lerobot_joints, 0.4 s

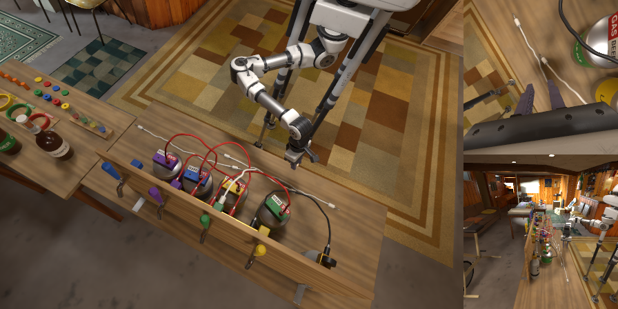R joints 54 84 -87 120 -89 81 -8, 667 98 224, 3 25 -97, 96 -28 -4, 28. Torso joints 664. Base. Camera 1186 5 1085, -44 -17 -88, -45 89 5
{"j1.pos": 54.1, "j2.pos": 84.1, "j3.pos": -87.3, "j4.pos": 119.7, "j5.pos": -89.3, "j6.pos": 81.3, "j7.pos": -8.0, "grip.pos": 25, "t1.pos": 664.5, "forward.pos": 0.0, "left.pos": 0.0, "turn_left.pos": 0.0}

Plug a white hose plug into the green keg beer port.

{"j1.pos": 51.6, "j2.pos": 74.6, "j3.pos": -95.2, "j4.pos": 109.8, "j5.pos": -92.8, "j6.pos": 75.7, "j7.pos": -42.3, "grip.pos": 25, "t1.pos": 664.3, "forward.pos": 0.2, "left.pos": 0.0, "turn_left.pos": 0.0}
